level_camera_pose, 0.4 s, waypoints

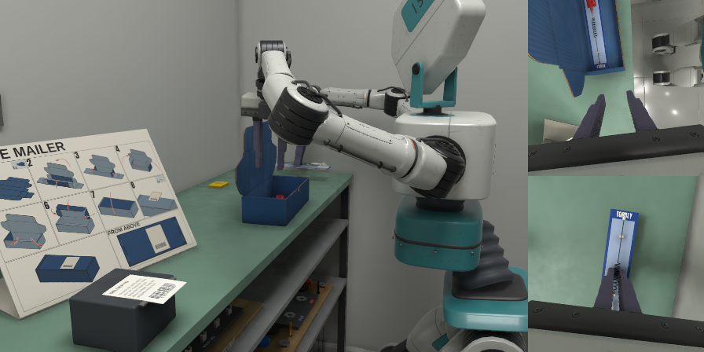R 125 323 1816, -19 98 7, 37 0 93, 10. L 12 211 1171, -2 98 19, 96 7 -29, 44. Base. Camera 1249, 0 20 98, 100 1 0
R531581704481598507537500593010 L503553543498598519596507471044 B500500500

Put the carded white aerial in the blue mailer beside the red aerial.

R535551700480598506528500596000 L503553543498598518596507472044
